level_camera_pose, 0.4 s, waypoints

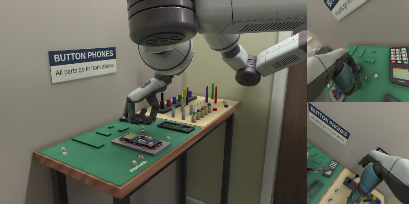R 80 87 1081, 0 100 0, -87 0 49, 119, tips 21 -14 152, 30 130 154, 6 130 155. L -44 306 857, 0 100 -1, 94 0 33, 0, tips 24 -43 134, 27 -73 136, 9 -54 92. Camera 1146, 0 25 97, 100 1 0
R520522520500600500413500549119t500500500i500500500m500500500 L489576464500600499594500533000t500500500i500500500m500500500

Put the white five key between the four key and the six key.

L489579475500600500600500503000
